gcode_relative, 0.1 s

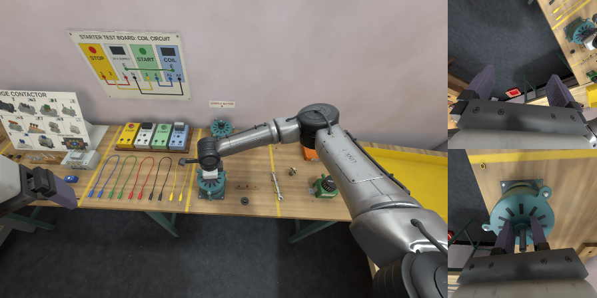R 512 -198 120, 1 1 -100, 85 -52 0, 31. L 448 143 493, 0 0 -100, 0 -100 0, 94. Base. Camera 218 -44 761, 47 -35 -81, -60 -80 0

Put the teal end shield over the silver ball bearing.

T1 G91 G1 X0.3 Y0.5 Z-0.6 A0.0 B0.0 C0.0 S44.1
